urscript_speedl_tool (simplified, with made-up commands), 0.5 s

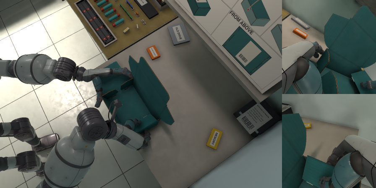R -56 884 160, 25 86 43, 63 19 -75, 26, tips 29 33 153, 29 80 154, 5 79 154. L -161 894 319, 58 36 -73, -78 0 -62, 119, tips 21 40 134, 29 -156 135, 6 -155 136. Base. Camera 934, -6 94 33, 100 6 0

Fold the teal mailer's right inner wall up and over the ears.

right: speedl(in_tool([0.000, 0.000, 0.000, 0.00, 0.00, 0.00]), a=5)
right: rq_move(230)
right: set_thumb([0.000, 0.000, 0.000])
right: set_index([0.000, 0.000, 0.000])
right: set_middle([0.000, 0.000, 0.000])
left: speedl(in_tool([-0.020, -0.015, -0.028, -0.10, 0.00, 0.04]), a=5)
left: rq_move(0)
left: set_thumb([0.000, 0.005, -0.001])
left: set_index([-0.003, -0.009, -0.007])
left: set_middle([0.000, -0.003, -0.001])
set_base([0.000, 0.000, 0.000])
